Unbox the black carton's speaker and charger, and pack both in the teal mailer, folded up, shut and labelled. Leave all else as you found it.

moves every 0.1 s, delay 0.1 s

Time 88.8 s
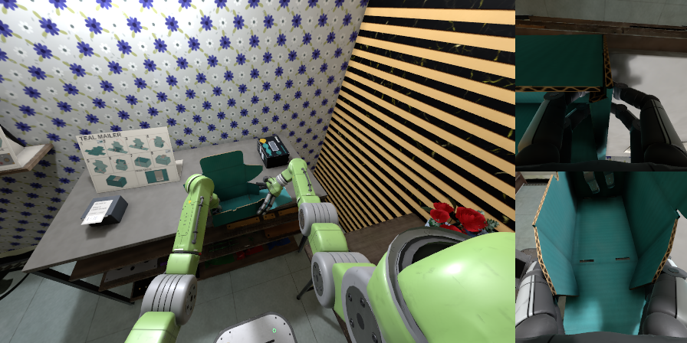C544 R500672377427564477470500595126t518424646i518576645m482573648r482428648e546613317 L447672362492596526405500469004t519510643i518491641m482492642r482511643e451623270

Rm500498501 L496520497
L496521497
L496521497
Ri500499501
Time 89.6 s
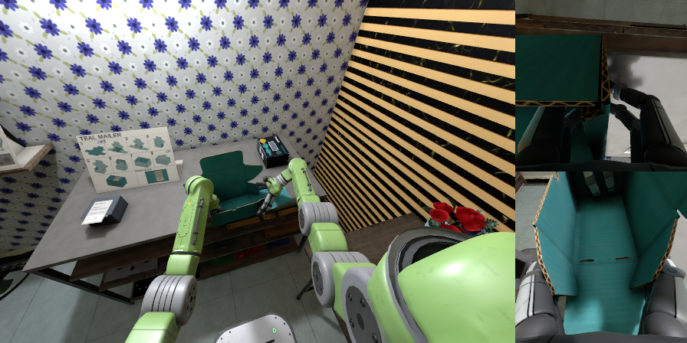C544 R500672377427564477470500595126t518424646i518576645m482571648r482428648e545613317 L446673363492596527405500469004t519509642i518490642m482491642r482510642e451624270

L496522496t500498500i500509498m500510497r500491498
Rm500499500 L497519497t500499500i500508498m500509497r500492498
L497519496t500499500i500506499m500508498r500493498
L497521496t500499500i500505500m500507498r500493498
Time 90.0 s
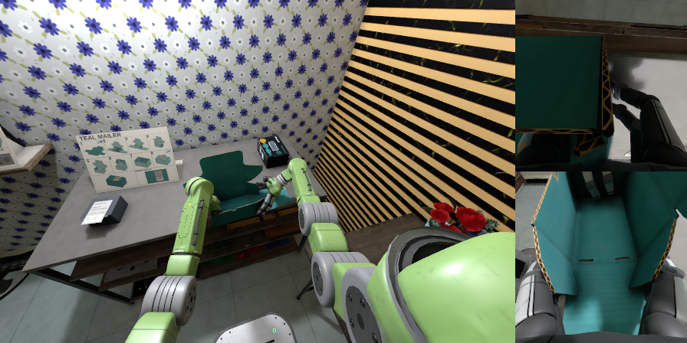C544 R500672377427564477470500595126t518424646i518576646m482570648r482428648e545613317 L446675363492596526405501469005t519510643i518490641m482491642r482511643e451624270

L496522496m500506498
L496523495i500504501m500506498r500494498
Rt500501501 L497524495t499500500
Ri500499500 L497525495i500503501
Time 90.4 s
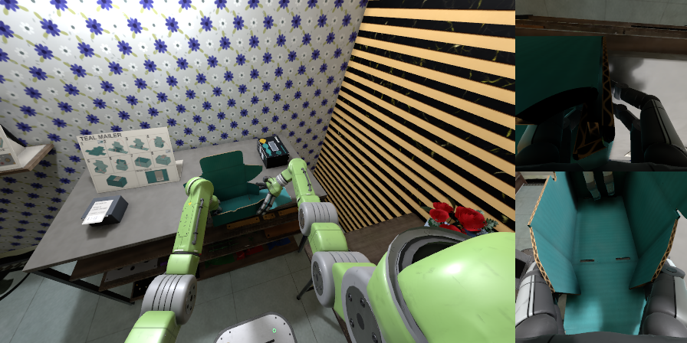C544 R500672377427564477470500595126t518424646i518576646m482570648r482428648e545613317 L446675363493596526405501469005t519511643i518490641m482490643r482511643e450624271

Lm500505498
L496525495t500500501i500503502
hold
L497526495
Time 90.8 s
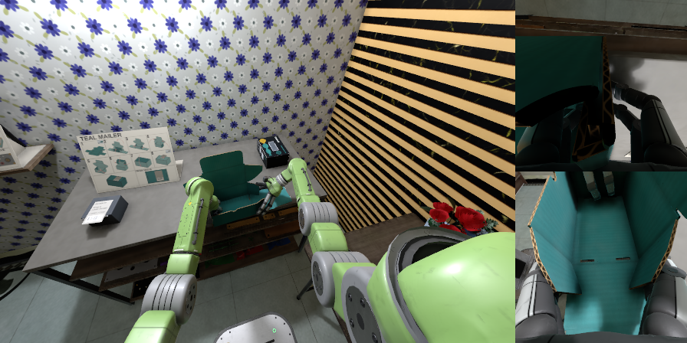C544 R500672377427564477470500595126t518425647i518576645m482570648r482428648e545613318 L446676363493596526405501469005t518511642i518490640m482490643r482511643e450624271

hold
Rt500500499
Ri500498501
hold
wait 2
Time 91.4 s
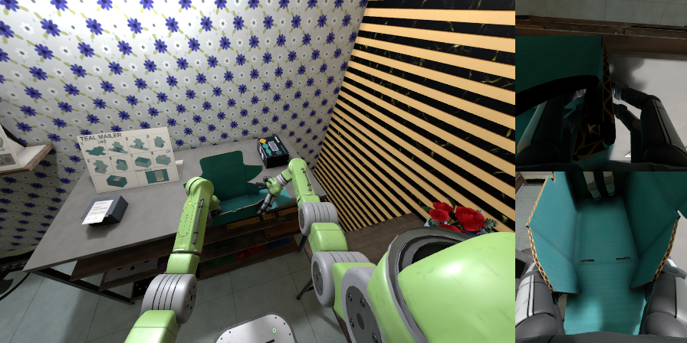C544 R500672377427564477470500595126t518425646i518576645m482570648r482428648e545613318 L446676364493596526405501469005t518511642i518490640m482490643r482511643e450624271

Ri500498501 L495517499500500501500
L494508503501500501500t500499501i500504502m500506498r500493498
L492499507503500501500
Rt500499501i500498501 L493491509505499501500t500499500i500504501m500507498
Rm500501500 L495487506511499501500t500498499m500508497
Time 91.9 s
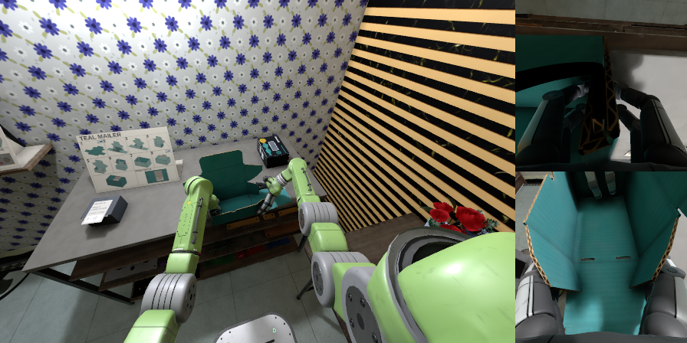C544 R500672377427564477470500595126t518425646i518576646m482570648r482428648e546613317 L445675364493596527405501469006t518511644i518490642m482490643r482511644e450624270

Ri500498501 L498485502517499502500t500499499i500502499m500506497r500496498
Rt500501500 L499487498520499503500t500499500i500501500m500505498r500499500
Ri500497501 L499487499520499503500t500500499i500499500m500505498r500501500
Ri500496501 L499491500516499501500t500499500i500501500r500499500
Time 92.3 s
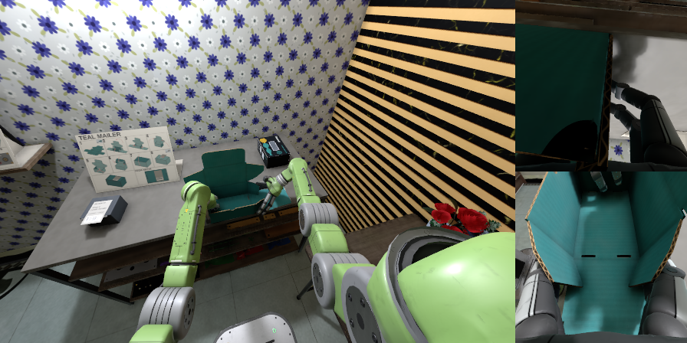C544 R501672376427564477470499595126t518424647i518577645m482570648r482428648e546613315 L444670366490589545405505469007t519513644i518490643m482488644r482510643e451628261

L498495501512499499500t500497499i500502499m500508497r500498499
L498497500508499498500t500495498i500504498m500509496r500496498
L498498499504500498500i500504498m500510495r500496498
L499497499502500497500t500492497i500507498m500514494r500493498
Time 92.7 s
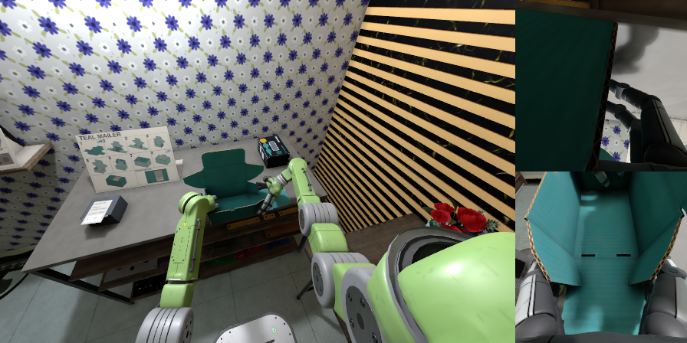C544 R501672376427564477470500595126t518424646i518576645m482570648r482428648e546613316 L444667366490580559406511469007t519514644i518491643m482488645r482510643e451632253

Lm500515494r500494499
L500500499500499502500r500495499
L501501499499499507500r500496499
Ri500497502 L502501499498500509500
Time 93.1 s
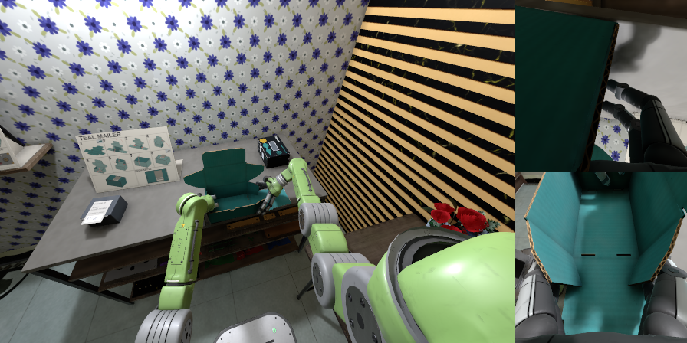C544 R501672376427564477470499595126t518424647i518576645m482570648r482428648e546613316 L444667367491580560406512469006t519513644i518492643m482488645r482509644e451632253

L502502500497500509500m500515493
Ri500496502 L501501500498499506500r500494498
hold
Lr500493497
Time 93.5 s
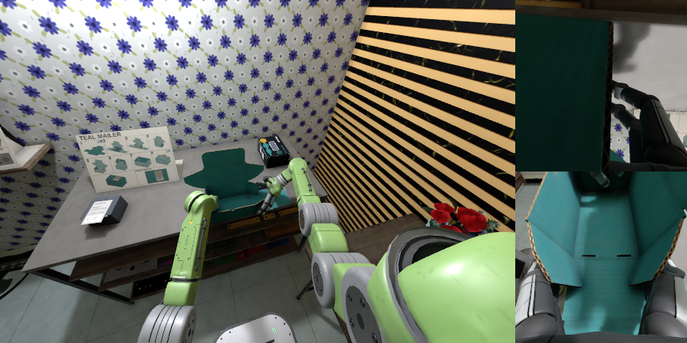C544 R501672376427564477470500595126t518424647i518577645m482571648r482428648e546613316 L444667367483581557405501470005t519512644i518491643m482489645r482510644e452632255

hold
Ri500495502 L500501499
L500503499
Rm500499501 L500506499
L500508499
